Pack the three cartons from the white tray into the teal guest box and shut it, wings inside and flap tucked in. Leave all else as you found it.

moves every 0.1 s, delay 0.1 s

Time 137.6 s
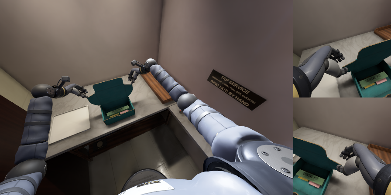C547 R471615399455587479456499590030t515525624i521569625m504569625r488569622l472572609e551589324 L401615365544587522544501410029t515475625i521431626m504431625r487430622l473428609e398606259

R490518495i500496500m500496500r500494500l500495500 L509519504t500495500i500506500m500505500r500505500l500505500
R490518495t500503500i500496500m500496500r500494500l500494500 L510517505t500495500i500506500m500506500r500505500l500505500
R492516496t500503500i500496500m500496500r500494500l500494500 L509515504t500496500i500506500m500506500r500505500l500504500
R496509497t500503500i500496500m500496500r500494500l500494500 L505509502t500495500i500506500m500506500r500506500l500504500
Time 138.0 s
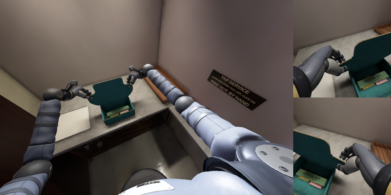C547 R467623397455587478456499590020t515529624i521564625m504564625r488561622l472564609e548591323 L405623367544587522544501410015t515469625i521439626m504438626r487438622l473435609e402609258

R498503499t500503500i500495500m500496500r500494500l500494500 Lt500495500i500506500m500506500r500506500l500504500
Rt500503500i500495500m500496500r500494500l501494500 Lt500495500i500506500m500506500r500506500l500504500
Rt500503500i500495500m500496500r500494500l501494500 Lt500495500i500506500m500506500r500506500l500504500
Rt500504500i500495500m500496500l500495500 Lt499495499m500505499r500505500l500504500
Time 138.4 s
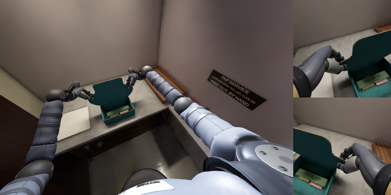C547 R466625397455587478456499590011t515532624i521558625m504559625r487554622l472557610e547592322 L405625367544587522544501410002t516463625i521446626m504445626r487445622l473440609e403610258

Rt500504500i500495500m500495500 L500500500t500498499i500503499m500501499r500506500l500506500
R501499500t500504500i500495500m500495500 Lt500492497i500505498m500501499r500506499l500509500
R501499499t500504500i500496500m500495500 Lt501486495i499506497m500502498r501503499
Rt500502499i500499499m500501500r500498499l500498500 Lt502482493i499506497m500503498r501503499
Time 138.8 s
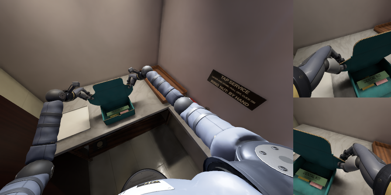C547 R466625397455587478456499590002t515536624i521553626m504553625r487552622l472553610e547592322 L405625367544587522544501410000t515463625i521450626m504448625r487450622l472448609e403609258

Rt500507497i500496498m500500499
Rt501513495i499494497m500499498r500497499 Lt501484494r500502499
Rt501513496 Lr500503499
Ri499493497m500498499
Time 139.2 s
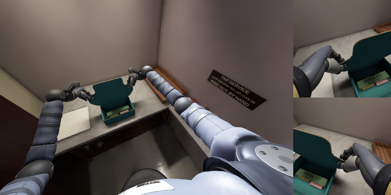C547 R466625397455587478456499590000t515538623i521552625m504553624r487551622l472551610e547592322 L405625367544587522544501410000t515463624i521450625m504449624r487450622l473451609e403609258

R500499500500501500500r501496498
R501499498500506500500t501512496l501499500 L501500498500494500500
R502500496500513500500 L503500496500487499500
R503500494500518500500r501497499 L504500494500482499500
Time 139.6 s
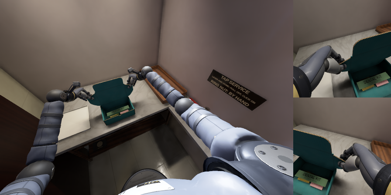C547 R467625396454587481461499592000t515538624i520551625m504552624r487551622l472550610e548593321 L406625367543587525549501413000t515463624i521450625m504449624r487450623l473451609e403610258

R502499493500519500500 L504500494500481500500
R501499493500519500500e505511493 L505500495500481500500i500504498r501504498
R500500494499519500500 L505500496500481500500
R499500493498519501500 L506500496499481499500
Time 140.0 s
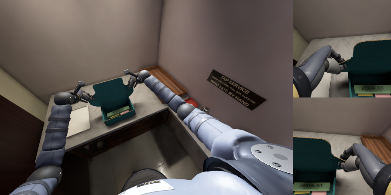C547 R468624394451587495488499599000t515538624i520551625m504553624r487552623l473550610e552599318 L407625365535587536571501430000t515463624i521450625m504449624r486449623l473451609e409615256

R498500492497519501500i500495498r501494497 L506500496498481498500
R498500492495519501500 L507501497498482495500
R497500493493518501500 L508501497497482493500e516501509
R496500493491517502500 L508501498497483492500e507497510
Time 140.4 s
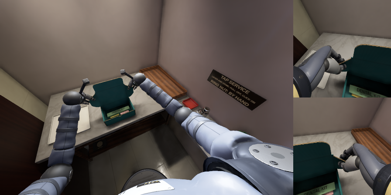C547 R468624392450586505516504599000t515538624i521552625m504553624r487552622l473550610e549603315 L409625363528586543588496452000t514463624i521450625m504449624r486449623l473451609e417618257

R496500493491517503500 L508501499497483492500e503495510
R495501493491517504500i500493497m500497499r501496498 L508500499497484491500e500494510
R495501493491516505500 L509501500498484490500e497493510
R495501493492516505500 L509501500499484490500t503484495m500501500e496494509
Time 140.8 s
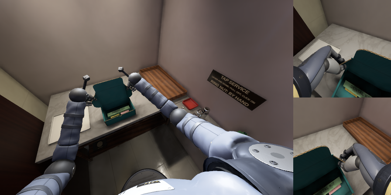C547 R467625390447584508540517590000t515538624i521552625m504552624r488550621l473550610e542604313 L411625362527585546596483476000t515463624i521450625m504449624r487450622l473451609e418617261

R494500492493516506500i499492497r500498499 L509501500500483491500e499495508
R493501491494517507500 L510501499502483491500e501497505
R494502489495516508500 L512502498504484491500e503500502
R496506482501512509500e506514488 L515507492508489495500e504509488
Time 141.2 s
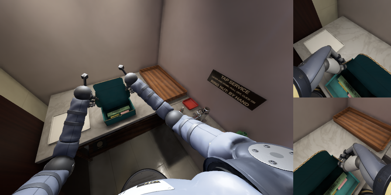C547 R465624387442580515559529576000t516538624i521553625m504552624r487550621l473550610e537605311 L414625362524580555596471500000t515463625i521449626m504448624r487450622l473451609e417615264

R499512475508506509500e523523483 L520512485512494501500e506519472
R503518470513501508500e531529475 L521519479514499505500
R504523471515498507500 L520524479515502507500
R503529474516496507500m501495498r501500500 L517529481515503509500
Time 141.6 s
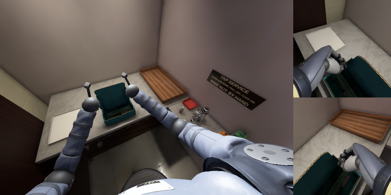C547 R467628379436569532563524574001t516538624i522555626m504554625r488549621l473550610e544613305 L419628356515569571597475504001t516463625i521447626m504447625r487450622l473451609e418621254

R503532477516496506500t501510497i499491497m501496498r500501500 L515533483514503510500t501486495i499505498
R502534481515498505500t500504499i499496499m500498499r500501500 L512535486513503509500t501494498i500503499m500501499r500501500
R501533486514499505500t500499500i500499500m499500500 L510534490513502508500t500501500i500501500m500499500r500499500
R499524490510499504500t500498500i500500499m499502500r500502500l500502500 L507524495509501505500t500502500i500499500m500498500r500497500l500498500
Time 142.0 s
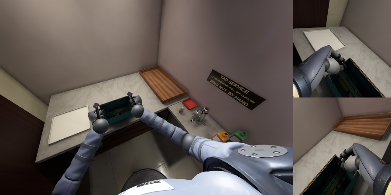C547 R471639371430554547561510579002t516538624i521557627m504553625r488550621l473550610e556624290 L423639348506554584600490499002t515463624i522446627m504447625r487451622l473451609e420628235

Rt500497500i500501499m500504500r500503500l500504500 L505511498t500503500i499498500m500496500r500495500l500496500
Rt500496500i500502499m500505500r500505500l500505500 Lt500504500i499497500m500495500r500494500l499495500e496499500
Rt500490500i500509498m500512500r500513500l499516500 Lt500510500i500486500m500490501r500483501l499485501
Rt499490500i499511498m500512500l500522500 Lt500511500i500481498m500487501r501487500l500483500
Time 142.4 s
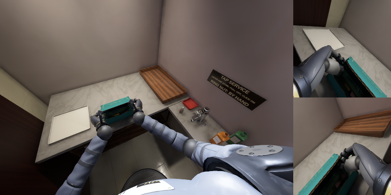C547 R471642369428549550560507580011t516534624i522562626m503558625r488554621l473554609e558626283 L424642346504549587600493499010t515468625i521443627m504442625r487445622l472446609e422629229

Ri499509498m501510500r500510501l500516499 Lt500506500i500483495m500490500r501492499l500487500
Ri499505499r500508501 Li500493498r500494499l501492500
R502499499i499500500m500501500l499500500 L499499498i500502500r500496500l500496500
R510493493i500497501e513499500 L498492487499501500500i500505501
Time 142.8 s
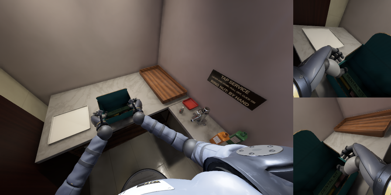C547 R471642369428549549560507580031t515525624i521573624m504570625r488568622l473573609e558626283 L425643346505549587600493498032t515476625i521425625m504431625r487432621l473429610e422629230

R518484490499499499500t500493500i500503501m500506500r500507500l500506500 L496485478498501499500t500505499i500499500m500495500r500494500l500494500
R520472494500499495500t500484501i500512501m500515501r500513500l500513500 L489483482493504499500t500514500i500488500m500486500r500488500l500486500
R517463502502498491500t500477500i500521500m500520500r500521500l500518499 L482485492488508500500t500521500i500480500m500481500r500483500l500481499
R509457514503498487500t500474500i500524500m500523500r500522501l500519496e503486528 L477489504485510500500t500525500i500476500m500478500r500477500l500481496
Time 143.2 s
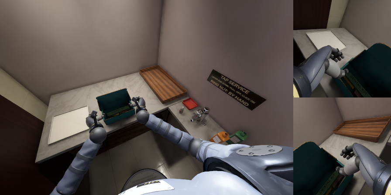C547 R477634367430552549559504581051t515514625i521580626m504580626r488579622l472583609e564626285 L421637340509555583600492494048t515484625i521421625m504421625r487422622l472418610e417628225

R503454523503498484500i500518500m500518500r500517499l500514496e495480537 L475493511483510500500t500520500i500485501m500480500r500481499l500487495
R502453525503497483500t500490499m500511500r500511499l500509496e491477539 L475494514483511500500t500512499r500487499l500491496
R503453524504497483500e490475537 L476493514484511499500i500496500r500493500
R503452523504497483500r500503500l500503499e489473536 L478494512484511499500
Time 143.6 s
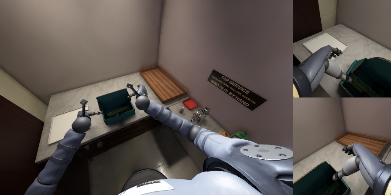C547 R481614375442565549555487583095t515492624i521602625m504602626r488601621l473599605e564618297 L412635343521573565598489481093t515508624i521401626m504398625r487399621l473401605e404620231

R501453523504497483500e488471534 L478494512484511500500
R497456522504496483500e487470531 L479496514485512499500
R492460519504495484500e486469528 L481498515487514498500
R485468513504494484500 L484500514489516498500
